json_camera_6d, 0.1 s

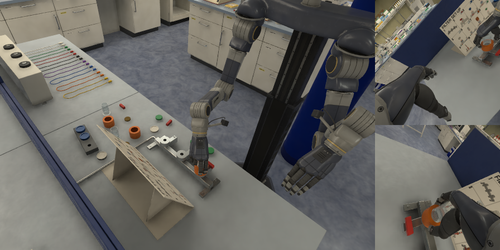R 60 171 974, -4 73 68, 1 68 -73, 51, tips 15 13 124, 24 80 125, 6 80 125, -10 42 57, -22 41 52. L 355 168 727, -4 73 68, 88 -30 38, 96, tips 15 12 123, 21 -106 124, 4 -106 125, -13 -107 122, -28 -104 102. Base. Camera 895, 4 -73 -68
{"right": {"position": [0.060, 0.171, 0.974], "rotation": [0.999, 0.018, 0.035, 0.013, 0.685, -0.729], "gripper": 0.051, "thumb": [0.015, 0.013, 0.124], "index": [0.024, 0.080, 0.125], "middle": [0.006, 0.080, 0.125], "ring": [-0.010, 0.042, 0.057], "little": [-0.022, 0.041, 0.052]}, "left": {"position": [0.355, 0.168, 0.727], "rotation": [-0.480, -0.616, 0.625, 0.876, -0.301, 0.376], "gripper": 0.096, "thumb": [0.015, 0.012, 0.123], "index": [0.021, -0.106, 0.124], "middle": [0.004, -0.106, 0.125], "ring": [-0.013, -0.107, 0.122], "little": [-0.028, -0.104, 0.102]}, "base": [0.000, 0.000, 0.000]}

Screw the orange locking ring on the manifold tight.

{"right": {"position": [0.059, 0.171, 0.974], "rotation": [0.918, 0.302, -0.257, -0.395, 0.619, -0.679], "gripper": 0.036, "thumb": [0.016, 0.028, 0.122], "index": [0.023, 0.071, 0.124], "middle": [0.007, 0.073, 0.123], "ring": [-0.010, 0.042, 0.056], "little": [-0.021, 0.041, 0.052]}, "left": {"position": [0.355, 0.168, 0.727], "rotation": [-0.480, -0.615, 0.626, 0.876, -0.302, 0.376], "gripper": 0.096, "thumb": [0.015, 0.012, 0.123], "index": [0.021, -0.106, 0.124], "middle": [0.004, -0.106, 0.125], "ring": [-0.013, -0.107, 0.122], "little": [-0.028, -0.104, 0.102]}, "base": [0.000, 0.000, 0.000]}
